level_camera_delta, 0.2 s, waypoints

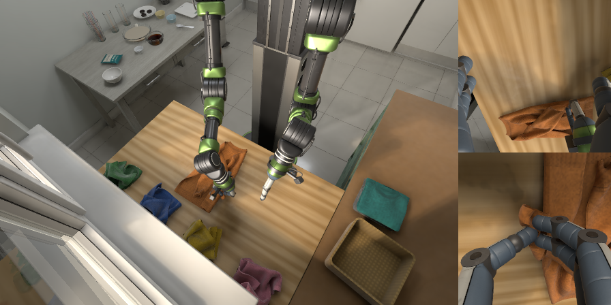R -87 961 395, -9 99 5, -86 -11 50, 0, tips 0 -5 141, 12 6 144, -12 6 144. L 122 792 353, 5 100 -7, -77 0 -64, 126, tips 0 76 145, 12 -74 147, -12 -74 146. Base. Camera 1833, -6 85 53, 100 7 0

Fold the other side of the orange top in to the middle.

R479499498497496496500t500511494i500490495m500489495 L500500500500500500500t500500500i500500500m500500500 B500500500
